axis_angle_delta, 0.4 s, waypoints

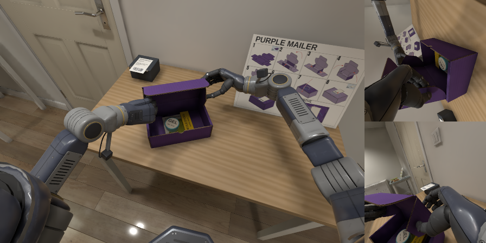R 604 36 946, -36 79 -50, 80 53 27, 41, tips 14 18 125, 21 75 126, 4 75 125, -13 75 122, -27 77 110. L 489 224 920, 81 22 -54, -22 97 7, 0, tips 16 -38 124, 23 -51 126, 4 -50 126, -13 -48 121, -28 -49 109. Base. Head 12 52. Camera 107 16 1385, 60 13 -79, 21 -98 0

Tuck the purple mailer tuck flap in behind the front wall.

right position: -0.4 -0.1 -0.2; rotation: 0.76 -0.66 0.02 2.2; gripper: 4.0; thumb: 0.1 0.1 -0.1; index: 0.0 0.1 0.0; middle: 0.0 0.0 0.0; little: 0.0 -0.1 0.0
left position: -0.2 0.0 -0.4; rotation: 0.43 -0.90 0.02 1.9; gripper: 0.1; thumb: -0.1 -1.8 -0.7; index: -0.3 1.2 -0.5; middle: 0.0 0.3 -0.2; ring: 0.1 0.2 -0.1; little: 0.0 0.0 0.0
base: 0.0 0.0 0.0
head: -0.4 -0.1
